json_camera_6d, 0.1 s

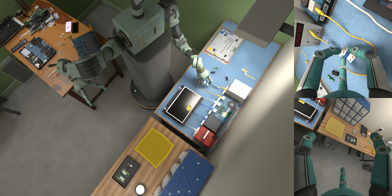R -314 -2 1022, 59 72 36, -69 68 -23, 142, tips 0 -82 147, 71 41 147, -71 41 147. L 496 -125 1391, 55 57 61, -80 56 21, 23, tips 0 22 146, 12 -7 145, -19 -11 147. Base. Camera 1379, -11 -32 -94
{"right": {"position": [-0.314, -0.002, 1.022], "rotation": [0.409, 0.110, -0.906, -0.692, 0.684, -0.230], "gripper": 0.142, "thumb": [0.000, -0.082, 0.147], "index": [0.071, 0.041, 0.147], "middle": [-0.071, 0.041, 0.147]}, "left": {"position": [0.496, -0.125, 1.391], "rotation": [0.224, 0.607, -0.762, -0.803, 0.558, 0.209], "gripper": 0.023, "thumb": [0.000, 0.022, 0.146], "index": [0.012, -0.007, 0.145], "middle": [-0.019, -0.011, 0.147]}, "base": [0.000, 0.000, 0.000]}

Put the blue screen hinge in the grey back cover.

{"right": {"position": [-0.314, -0.002, 1.021], "rotation": [0.409, 0.110, -0.906, -0.692, 0.684, -0.229], "gripper": 0.142, "thumb": [0.000, -0.082, 0.147], "index": [0.071, 0.041, 0.147], "middle": [-0.071, 0.041, 0.147]}, "left": {"position": [0.495, -0.127, 1.385], "rotation": [0.224, 0.607, -0.762, -0.803, 0.558, 0.208], "gripper": 0.007, "thumb": [0.000, 0.018, 0.145], "index": [0.012, -0.007, 0.145], "middle": [-0.016, -0.006, 0.145]}, "base": [0.000, 0.000, 0.000]}
